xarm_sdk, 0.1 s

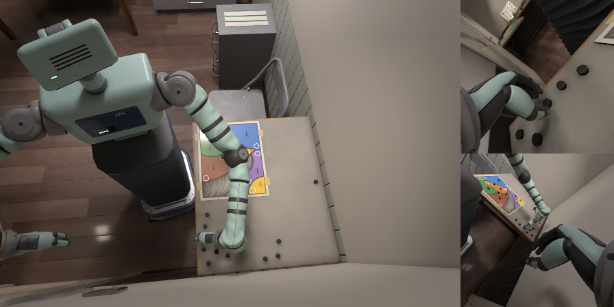R 401 -198 359, 0 1 -100, 27 96 1, 15, tips 13 25 105, 18 53 105, 3 54 105. L 493 183 29, -1 -2 -100, 30 95 -2, 28, tips 13 -19 104, 20 -59 105, 5 -59 105. Base. Camera 572 207 1137, -33 15 -93, 30 95 4
right.set_servo_cartesian([401.5, -198.1, 359.1, 179.6, -0.1, 164.6])
right.set_gripper_position(162)
right.move_thumb(12.5, 25.3, 104.7)
right.move_index(18.0, 53.1, 105.3)
right.move_middle(3.1, 53.6, 104.8)
left.set_servo_cartesian([492.6, 182.9, 28.8, -178.8, -0.2, 162.4])
left.set_gripper_position(293)
left.move_thumb(12.8, -18.8, 104.1)
left.move_index(19.8, -59.2, 105.1)
left.move_middle(5.4, -59.2, 104.9)
base.move(0.0, 0.0, 0.0)

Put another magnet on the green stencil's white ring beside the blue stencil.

right.set_servo_cartesian([401.6, -198.3, 359.1, 179.7, 0.0, 164.6])
right.set_gripper_position(161)
right.move_thumb(12.7, 26.0, 104.2)
right.move_middle(3.1, 53.7, 104.8)
left.set_servo_cartesian([492.7, 182.2, 15.4, -178.8, -0.2, 162.4])
left.set_gripper_position(212)
left.move_thumb(12.8, -22.9, 104.1)
left.move_index(19.8, -55.1, 105.1)
left.move_middle(5.4, -55.1, 104.9)
